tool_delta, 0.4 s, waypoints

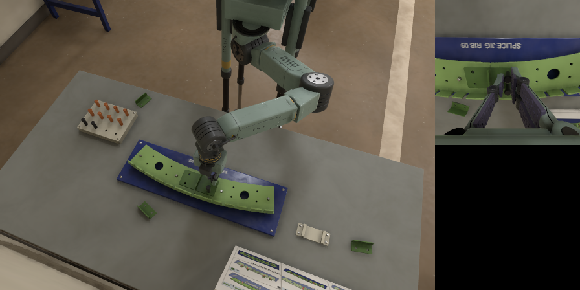R -43 879 389, -1 100 -1, 94 1 -35, 12. Base. Camera 1823, -3 87 50, 100 3 0

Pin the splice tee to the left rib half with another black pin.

R500500508499501500496 B499500500
